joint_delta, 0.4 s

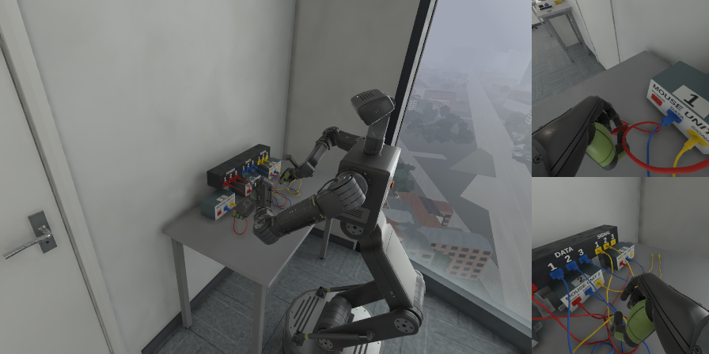R joints 85 41 -113 126 -154 100 -3, 480 -190 896, 60 22 -77, 34 -94 0, 11, tips 18 28 106, 18 66 108, 6 43 75, -10 41 66, -22 39 60. L joints 49 17 -64 89 16 -102 141, 547 93 807, 36 -28 -89, -23 -95 21, 1, tips 19 -34 106, 19 -57 108, 7 -45 64, -10 -42 58, -22 -41 52. Torso joints 408. Base. Camera -104 1014 1609, 43 -78 -46, -86 -51 5

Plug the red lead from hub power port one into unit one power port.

R500500500500500500500499t500500500i500499500m500500499r500500500l501500500 L525426535315482526545499t499497499i500503498m500500500r500500500l500500500 B500500500
